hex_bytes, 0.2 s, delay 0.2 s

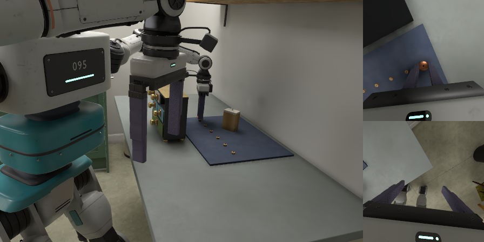R -32 236 500, 0 100 0, -41 0 -91, 128. L 119 460 1285, 0 100 0, -1 0 100, 31. Base. Camera 497, 2 36 93, 100 -6 0

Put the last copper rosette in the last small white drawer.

80080080080080080000076E7995E57FD7F16CBD47800800800
